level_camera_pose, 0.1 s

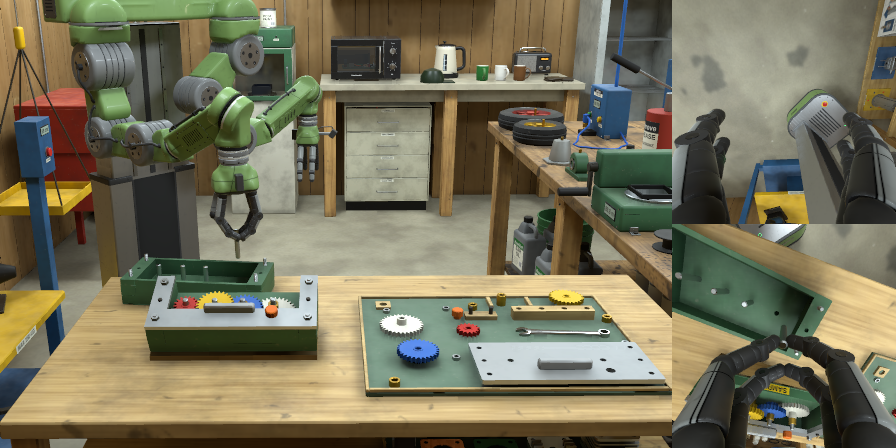R -204 484 1433, 1 100 -1, 95 -1 33, 4, tips 19 -11 145, 18 10 146, -18 6 143, -18 -6 143. L -89 555 2241, 0 100 0, -7 0 -100, 126, tips 18 74 147, 18 -74 147, -18 -74 147, -18 74 147. Base. Camera 1498, 0 31 95, 100 0 0
R449621608501600499595499533004t500500500i500500500m500500500r500500500 L478639810500600500493500400126t500500500i500500500m500500500r500500500 B500500500

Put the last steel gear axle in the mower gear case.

R444621609500600500595500531000t500511494i500483492m500489494r500511495
